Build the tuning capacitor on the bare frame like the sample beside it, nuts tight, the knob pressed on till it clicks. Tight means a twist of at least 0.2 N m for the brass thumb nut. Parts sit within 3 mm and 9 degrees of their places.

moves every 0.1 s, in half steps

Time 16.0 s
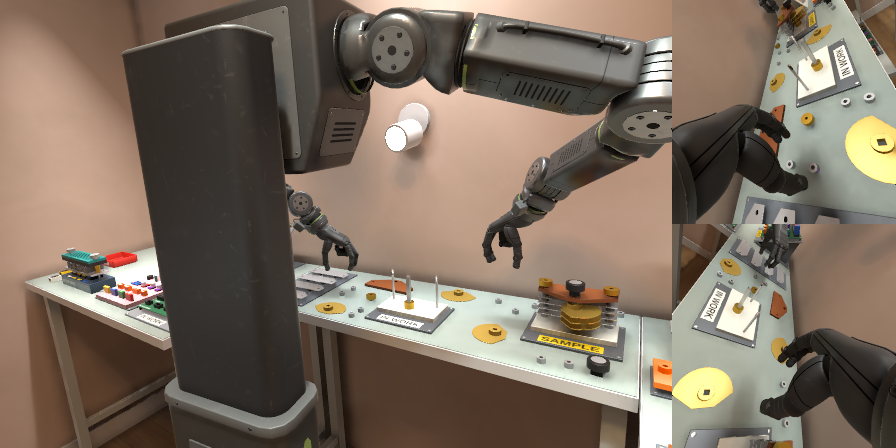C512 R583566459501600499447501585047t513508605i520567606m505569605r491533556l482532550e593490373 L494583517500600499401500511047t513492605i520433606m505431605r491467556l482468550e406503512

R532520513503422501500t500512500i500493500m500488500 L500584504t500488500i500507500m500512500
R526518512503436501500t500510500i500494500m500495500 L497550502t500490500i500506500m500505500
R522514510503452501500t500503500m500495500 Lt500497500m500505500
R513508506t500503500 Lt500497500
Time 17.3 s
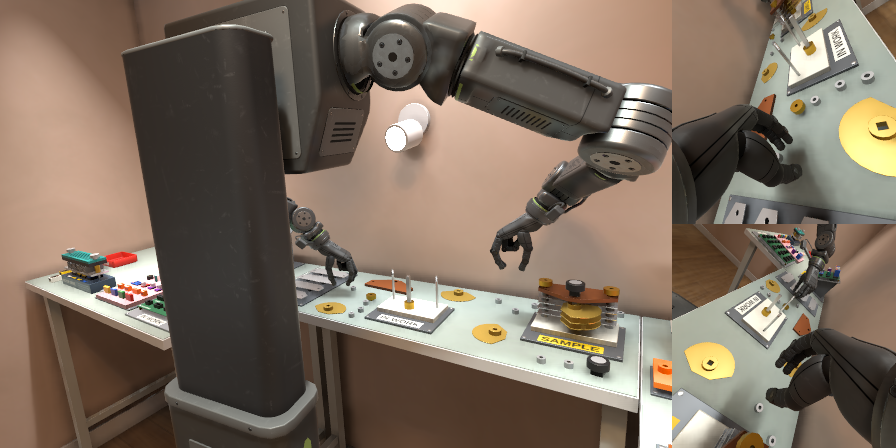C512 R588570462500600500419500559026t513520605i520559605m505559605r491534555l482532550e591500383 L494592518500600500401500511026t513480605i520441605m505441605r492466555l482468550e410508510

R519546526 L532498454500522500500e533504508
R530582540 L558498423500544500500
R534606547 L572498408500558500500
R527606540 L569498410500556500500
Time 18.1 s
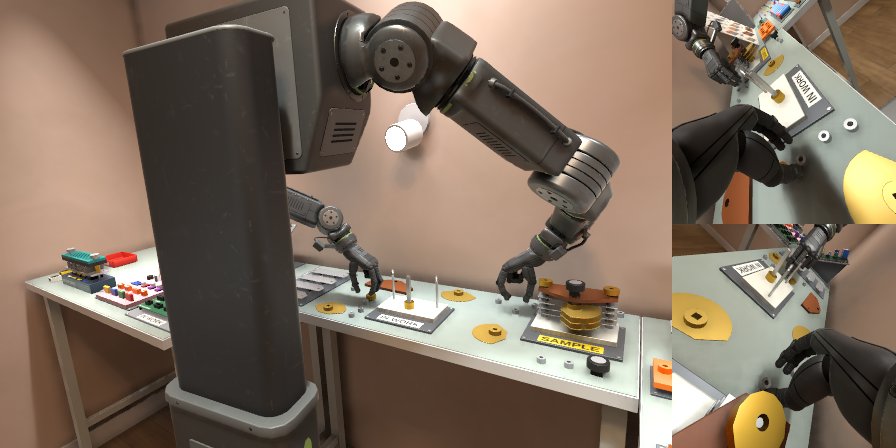C512 R595592471499600500419500559026t513520605i520559605m505559605r491534555l482532550e584515401 L509592498499600500412499548026t513480605i520441605m505441605r492466555l482468550e426511511

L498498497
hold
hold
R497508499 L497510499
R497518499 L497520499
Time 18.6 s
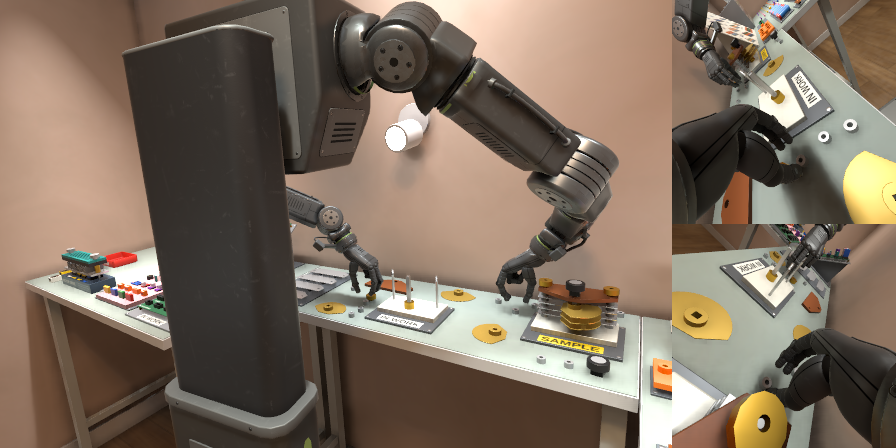C512 R595592471500600500419500559026t513520605i520559605m505559605r491534555l482532550e584515402 L509592498499600500412500548026t513480605i520441605m505441605r492466555l482468550e426511511

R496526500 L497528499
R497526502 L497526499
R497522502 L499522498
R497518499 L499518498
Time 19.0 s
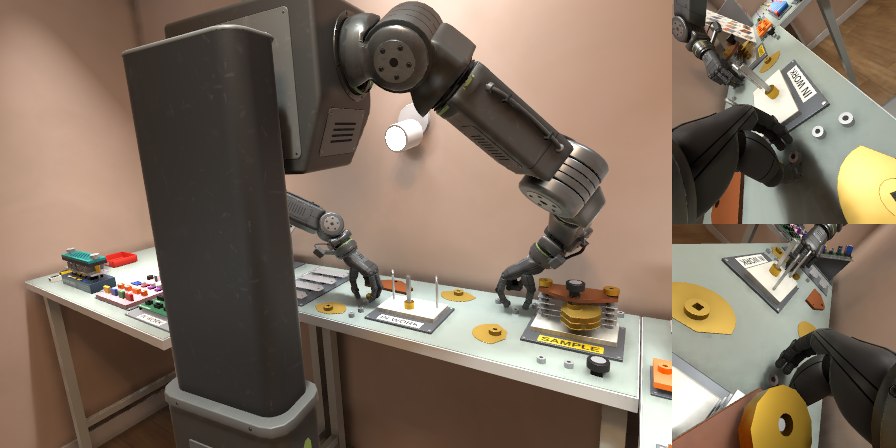C512 R595597471500600500419500559026t513520605i520559605m505559605r491534555l482532550e582517405 L509597498499600500412500548026t513480605i520441605m505441605r492466555l482468550e427514509

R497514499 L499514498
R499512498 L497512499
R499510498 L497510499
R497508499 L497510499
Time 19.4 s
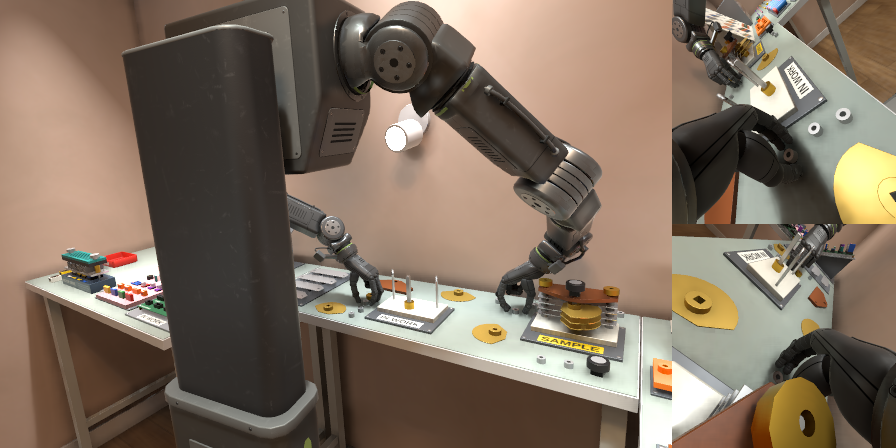C512 R595599471500600500419500559026t513520605i520559605m505559605r491534555l482532550e581518406 L509599498499600500412500548026t513480605i520441605m505441605r492466555l482468550e428515508

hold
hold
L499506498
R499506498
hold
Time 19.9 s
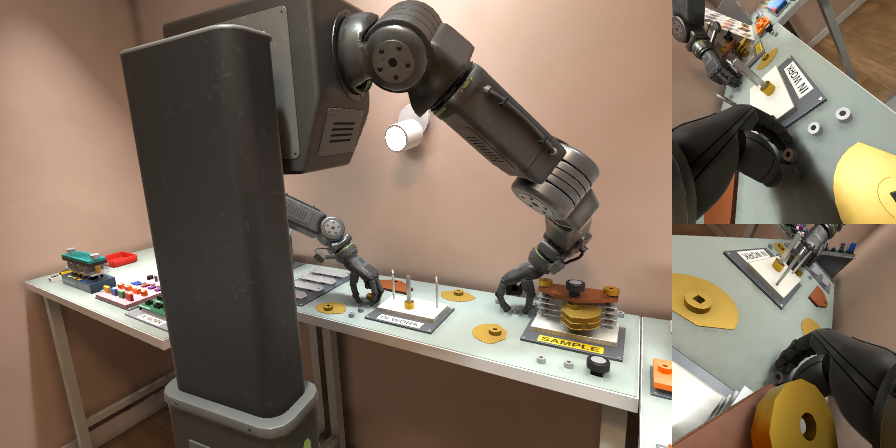C512 R595599471500600500419500559026t513520605i520559605m505559605r491534555l482532550e581518407 L509599498499600500412499548026t513480605i520441605m505441605r492466555l482468550e428515508

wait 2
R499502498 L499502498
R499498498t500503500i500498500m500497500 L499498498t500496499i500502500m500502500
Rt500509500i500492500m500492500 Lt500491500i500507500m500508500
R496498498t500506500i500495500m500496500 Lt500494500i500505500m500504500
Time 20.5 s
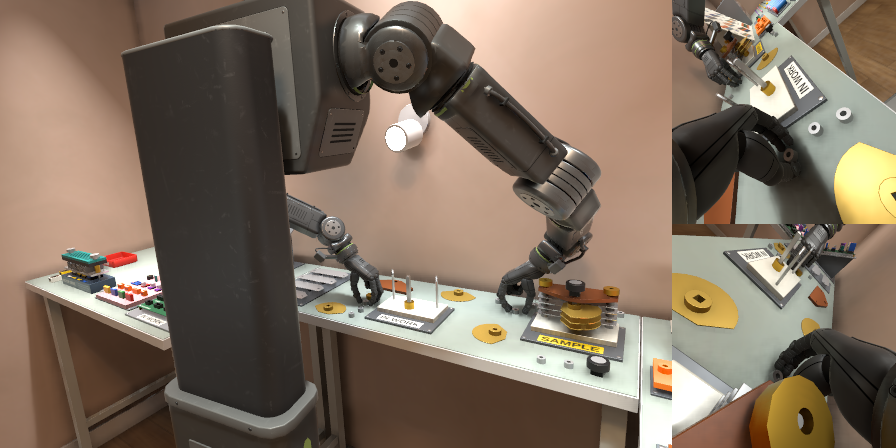C512 R595599471500600500419500559019t513523605i520555605m505554605r491534555l482532550e581518407 L510599498499600500412499548018t513476604i520445605m505445605r492466555l482468550e428515508

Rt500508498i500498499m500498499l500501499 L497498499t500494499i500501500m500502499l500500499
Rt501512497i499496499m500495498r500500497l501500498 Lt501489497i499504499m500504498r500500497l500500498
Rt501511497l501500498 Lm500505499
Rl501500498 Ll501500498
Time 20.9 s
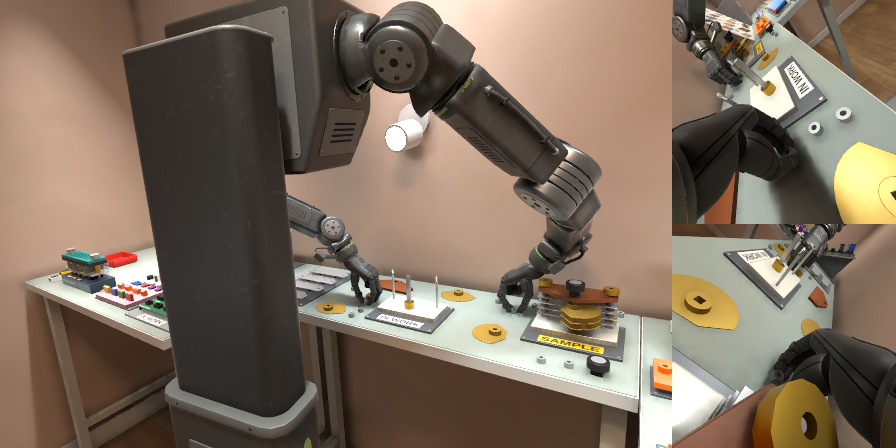C512 R595599471500600500419500559008t513531603i519553605m505550604r492534553l483533548e581518406 L509599498500600500412500548008t513469603i519447605m505448604r492466553l482467548e428515508

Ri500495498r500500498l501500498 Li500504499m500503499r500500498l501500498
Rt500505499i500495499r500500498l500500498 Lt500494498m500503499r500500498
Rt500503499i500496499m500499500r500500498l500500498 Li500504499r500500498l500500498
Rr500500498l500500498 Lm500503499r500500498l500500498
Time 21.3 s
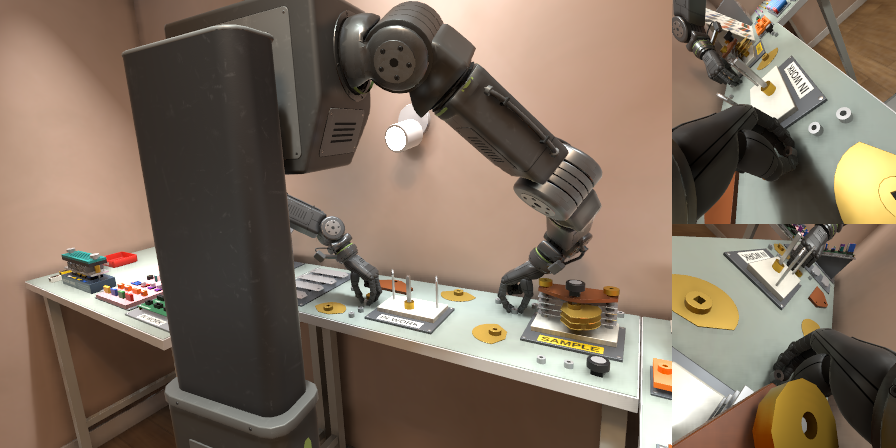C512 R595599471500600500419500559008t512530604i520552605m505550604r492534551l482533546e581518406 L509599498500600500412500548008t513469603i520448605m505449604r492466551l483467546e428515508

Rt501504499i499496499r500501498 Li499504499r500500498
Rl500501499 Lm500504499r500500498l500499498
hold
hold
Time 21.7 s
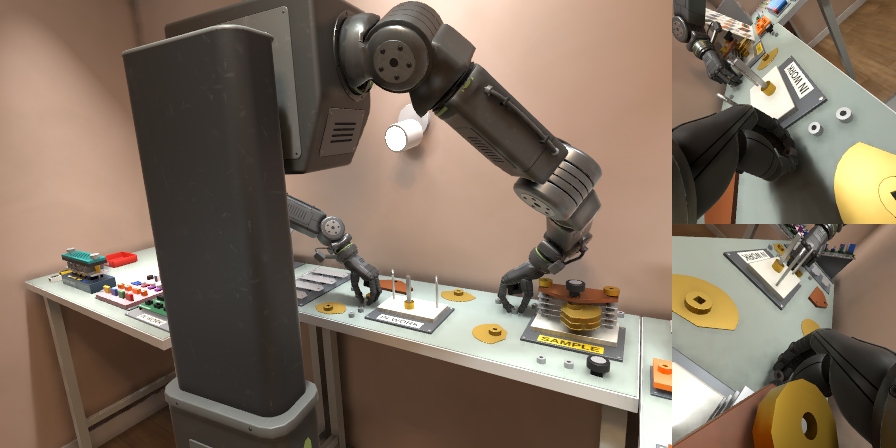C512 R595599471500600500419500559008t513530604i520552605m505550604r492535549l482534545e581518406 L509599498500600500412500548008t513469603i520448605m505449605r492466549l482467544e428515508

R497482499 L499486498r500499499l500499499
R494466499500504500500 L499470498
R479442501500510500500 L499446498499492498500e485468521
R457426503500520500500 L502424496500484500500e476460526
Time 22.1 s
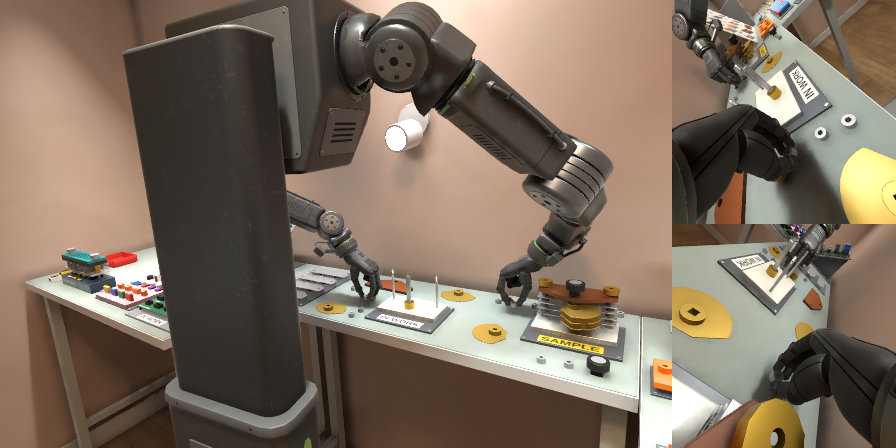C512 R594595471500600500421500561008t513530604i520552605m505550604r492535549l482534545e582516402 L510595499500600500412500547008t513469603i520448605m505449605r492465548l482466543e427513510

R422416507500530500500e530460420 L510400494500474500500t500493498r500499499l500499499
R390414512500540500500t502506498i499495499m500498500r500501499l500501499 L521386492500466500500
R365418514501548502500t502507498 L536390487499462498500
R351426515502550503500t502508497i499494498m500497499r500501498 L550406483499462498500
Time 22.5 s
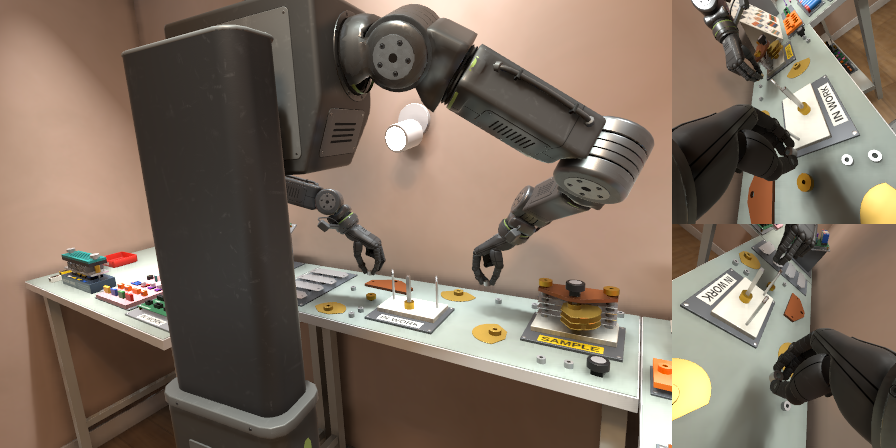C512 R577580473501600499437502578007t513530604i520552605m505549605r492536548l482535544e587510390 L514576497500600500404500529008t513469603i520448605m505449605r492464547l482465542e423507514

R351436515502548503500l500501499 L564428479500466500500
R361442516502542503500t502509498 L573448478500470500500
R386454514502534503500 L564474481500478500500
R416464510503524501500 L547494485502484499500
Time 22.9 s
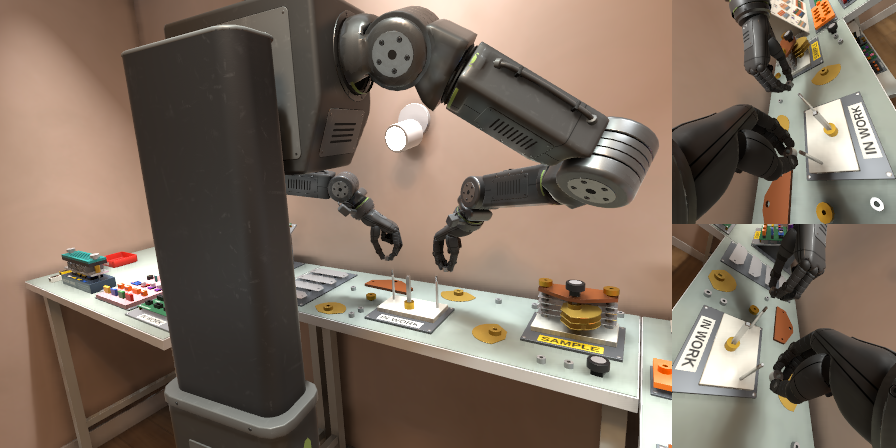C512 R555571476500600500456500590007t513531604i520552605m505549604r492536547l482535543e586510386 L525569494499600500401499514008t513469603i520448605m505449605r492464547l482465542e430509513

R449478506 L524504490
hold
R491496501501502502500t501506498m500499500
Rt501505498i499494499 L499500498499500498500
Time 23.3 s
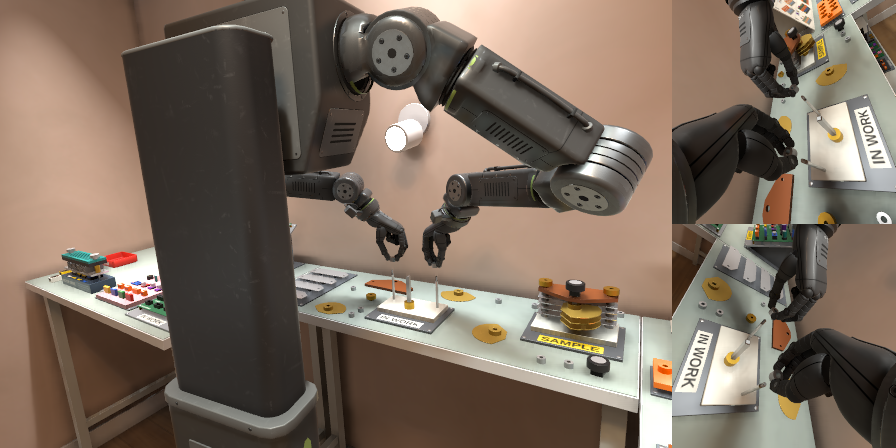C512 R551570476500600500460500592007t513531604i520552605m505549604r492536547l482535543e584513386 L527569493500600501401500511008t513469603i520448605m505449605r492464547l482465542e432511511

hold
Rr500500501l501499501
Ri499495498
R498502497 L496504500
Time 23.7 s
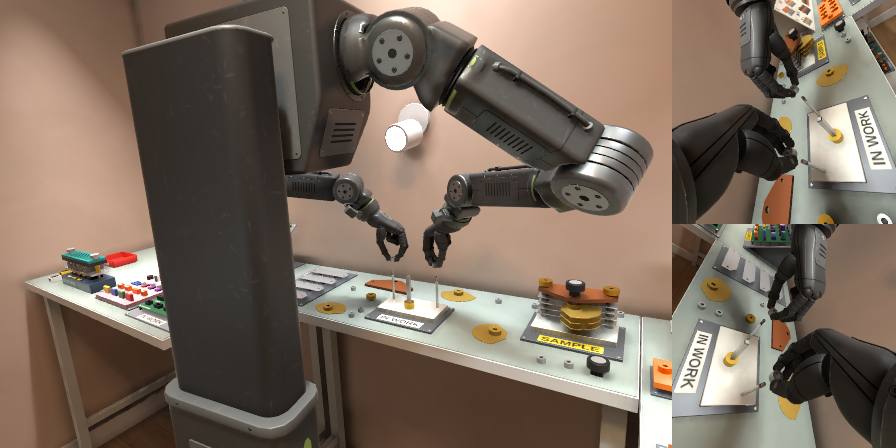C512 R551570476500600501460499592007t513530604i520552605m505549605r492536548l482535544e584513386 L527569493500600500401500511008t513469603i520448605m505449605r492464547l482465542e432511511

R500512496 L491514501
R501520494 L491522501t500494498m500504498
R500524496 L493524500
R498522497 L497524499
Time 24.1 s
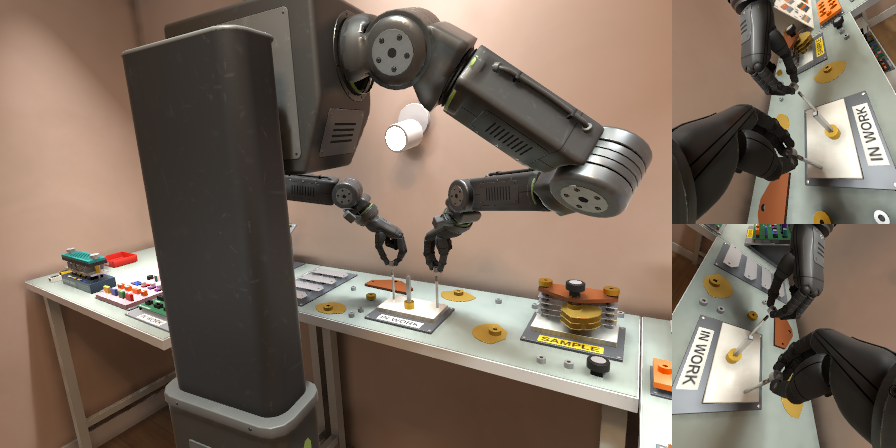C512 R551573476500600501460499592007t513530604i520552605m505549605r492536548l482534544e584513385 L526573493500600500401500511007t513469603i520448605m505450604r492464547l482465542e432512511

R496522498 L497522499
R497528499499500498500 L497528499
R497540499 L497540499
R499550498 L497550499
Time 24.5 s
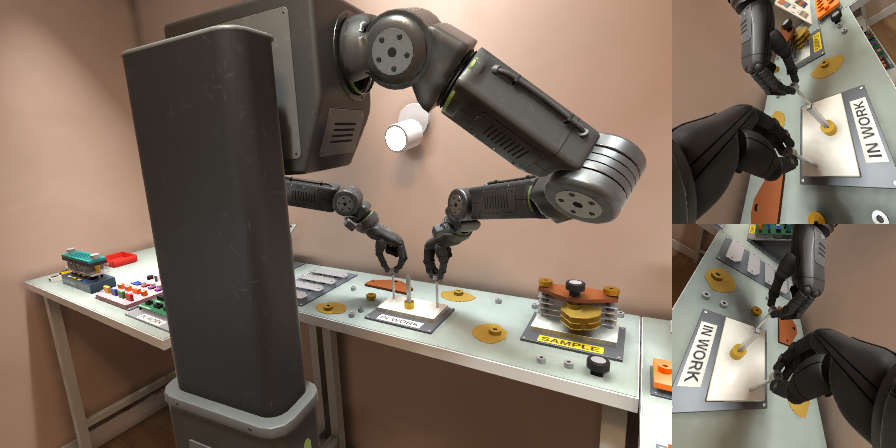C512 R551578476500600500460500592007t513530604i520552605m505549605r492536548l482534544e582515386 L526578493500600500401500511007t513469603i520448605m505450604r492464547l482465542e432514509

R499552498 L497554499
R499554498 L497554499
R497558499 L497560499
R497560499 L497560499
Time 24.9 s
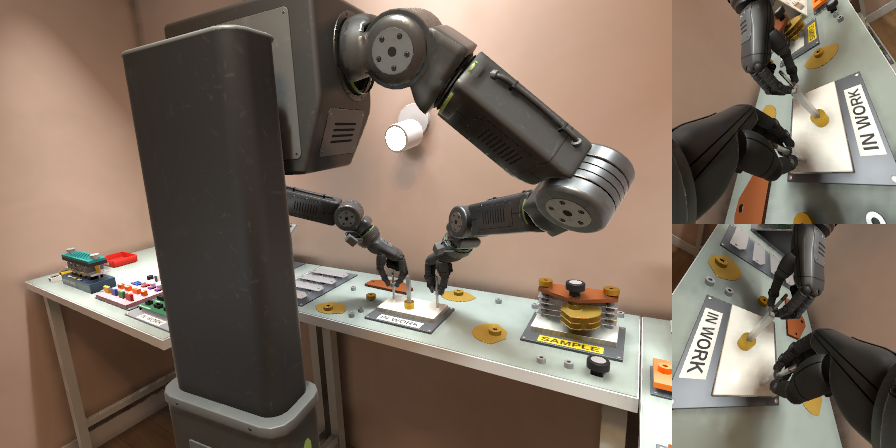C512 R551588476500600500460500592007t513530604i520552605m505549605r492536548l482534544e580518387 L527588494500600500401500511007t513469603i520448605m505450604r492464547l482465542e434518506

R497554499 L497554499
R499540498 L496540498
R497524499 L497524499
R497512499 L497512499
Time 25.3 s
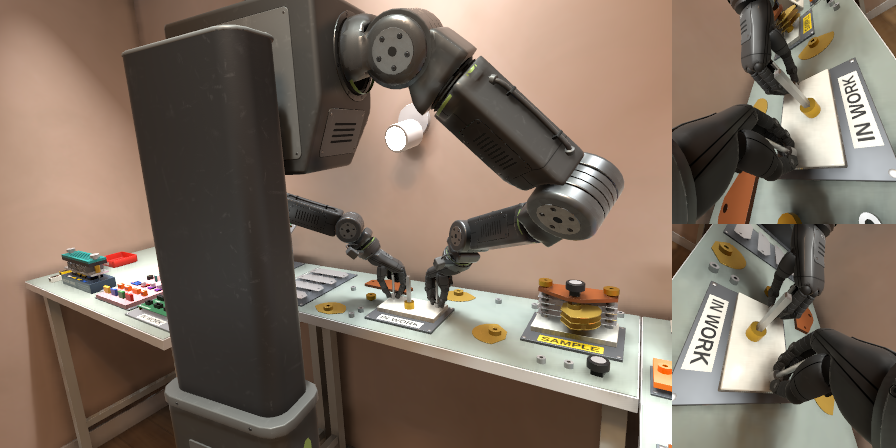C512 R551594476500600500460500592007t513530604i520552605m505549605r492536548l482534544e578521389 L526594493500600500401500511008t513469603i520448605m505450604r492464547l482465542e435520504

hold
hold
hold
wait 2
R499498498t501503499i500497499m500499500 Lt500497499i500501500m500502499
